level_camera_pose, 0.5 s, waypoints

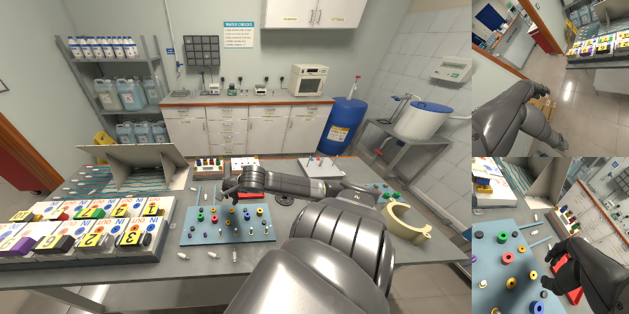R -19 528 406, 0 100 0, -54 0 84, 27, tips 15 26 124, 24 68 125, 6 68 125, -10 40 66, -21 39 60. L -550 154 -295, 0 100 0, 75 0 -67, 96, tips 15 12 123, 21 -106 124, 4 -106 125, -13 -107 122, -28 -104 102. Base. Head -48 38. Camera 640, 0 61 79, 100 0 0
R495632351500600500446500584027t500500500i500500500m500500500r500500500l500500500 L363539176500600500575500433096t500500500i500500500m500500500r500500500l500500500 B500500500 E500500

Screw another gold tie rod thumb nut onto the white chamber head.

R496644351500600500446500584032t500497500i500503500m500502500l500500499
